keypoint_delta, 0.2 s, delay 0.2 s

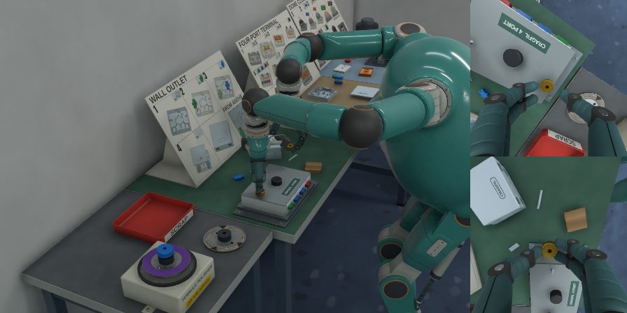R 115 861 1552, 0 100 1, 92 0 -39, 17, tips 0 -18 145, 12 17 147, -12 15 146. L 18 857 1349, 0 100 0, -1 0 -100, 33, tips 0 26 145, 12 -25 147, -12 -24 147. Base. Camera 955, -3 50 87, 100 5 0

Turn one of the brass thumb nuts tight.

R479500437509500489484501506t500508497i500493497m500494498 L500500500500500505500500496t500500500i500500500m500500500 B500500500
